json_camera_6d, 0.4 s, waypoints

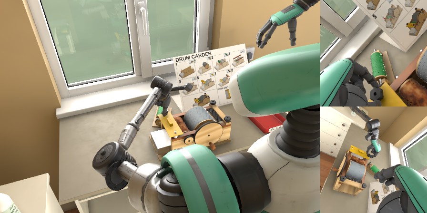R 431 -231 908, 4 81 59, -100 6 0, 96, tips 15 -12 123, 21 106 124, 4 106 125, -13 107 122, -28 104 102. L 22 20 1082, 4 81 59, 6 59 -81, 11, tips 10 -30 124, 18 -66 126, 7 -44 69, -10 -42 62, -22 -40 56. Base. Camera 1655, -5 -80 -59
{"right": {"position": [0.431, -0.231, 0.908], "rotation": [0.036, 0.584, -0.811, -0.998, 0.056, -0.004], "gripper": 0.096, "thumb": [0.015, -0.012, 0.123], "index": [0.021, 0.106, 0.124], "middle": [0.004, 0.106, 0.125], "ring": [-0.013, 0.107, 0.122], "little": [-0.028, 0.104, 0.102]}, "left": {"position": [0.022, 0.020, 1.082], "rotation": [0.997, -0.069, 0.026, 0.061, 0.587, -0.807], "gripper": 0.011, "thumb": [0.010, -0.030, 0.124], "index": [0.018, -0.066, 0.126], "middle": [0.007, -0.044, 0.069], "ring": [-0.010, -0.042, 0.062], "little": [-0.022, -0.040, 0.056]}, "base": [0.000, 0.000, 0.000]}

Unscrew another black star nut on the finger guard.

{"right": {"position": [0.431, -0.231, 0.907], "rotation": [0.036, 0.584, -0.811, -0.998, 0.056, -0.004], "gripper": 0.096, "thumb": [0.015, -0.012, 0.123], "index": [0.021, 0.106, 0.124], "middle": [0.004, 0.106, 0.125], "ring": [-0.013, 0.107, 0.122], "little": [-0.028, 0.104, 0.102]}, "left": {"position": [0.022, 0.020, 1.082], "rotation": [0.997, -0.069, 0.027, 0.062, 0.586, -0.808], "gripper": 0.017, "thumb": [0.015, -0.025, 0.124], "index": [0.015, -0.071, 0.126], "middle": [0.007, -0.044, 0.069], "ring": [-0.010, -0.042, 0.062], "little": [-0.022, -0.040, 0.055]}, "base": [0.000, 0.000, 0.000]}
